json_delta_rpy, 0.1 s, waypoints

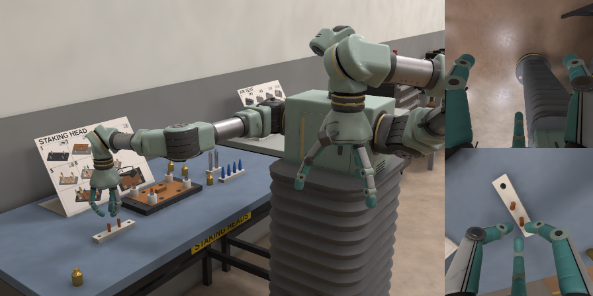R 474 -550 85, 0 -1 -100, 84 55 -1, 22, tips 0 -19 146, 16 10 146, -16 9 146. L 487 231 365, 0 0 -100, 51 -86 0, 142, tips 0 82 147, 71 -41 147, -71 -41 147. Base. Camera 1261 570 698, -74 -61 -30, -63 78 -2

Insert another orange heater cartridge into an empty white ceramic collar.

{"right": {"position": {"x": 7.4, "y": 4.6, "z": -12.9}, "rotation": {"roll": 0.0, "pitch": -0.2, "yaw": 0.0}, "grip": 0.16, "index": {"index_x": 0.1, "index_y": 0.1, "index_z": 0.0}, "middle": {"middle_x": -0.1, "middle_y": 0.1, "middle_z": 0.0}}, "left": {"position": {"x": -0.3, "y": -0.7, "z": 0.2}, "rotation": {"roll": 0.0, "pitch": 0.3, "yaw": 0.2}}, "base": {"forward": 0.1, "left": 0.0, "turn_left": 0.0}}
